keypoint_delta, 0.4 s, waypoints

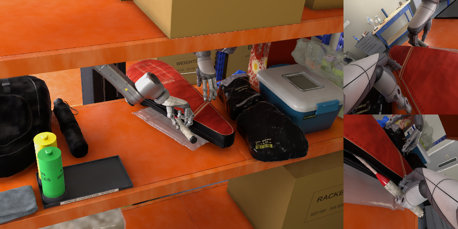R 88 992 1423, 19 95 -23, 91 -9 41, 19, tips 17 41 134, 26 76 135, 7 76 135, -11 46 60. L 184 944 1622, 0 100 0, -31 0 95, 104, tips 9 10 133, 24 -108 136, 6 -113 135, -11 -114 131. Base. Camera 1064, 3 55 83, 100 -5 0

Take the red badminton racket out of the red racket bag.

R500499500514499507486502495t506542476i497477492m499478490r500499501 L489530513491501492507501508t500500500i500495498m500499500r500501500 B500500500
